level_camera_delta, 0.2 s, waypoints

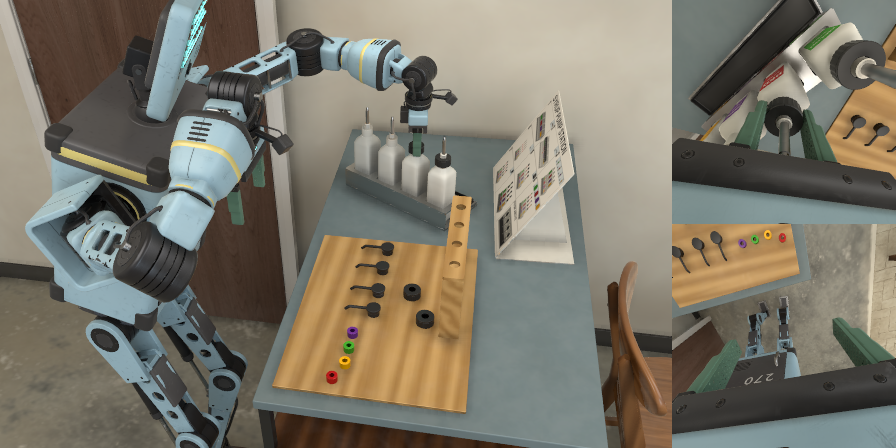R -185 739 1071, 0 100 0, -23 0 -97, 110. L 176 980 1635, 0 100 0, -9 0 -100, 40. Base. Camera 1172, -2 60 80, 100 4 0

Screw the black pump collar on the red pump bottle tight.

R500500500 L500500500500511499491 B500500500
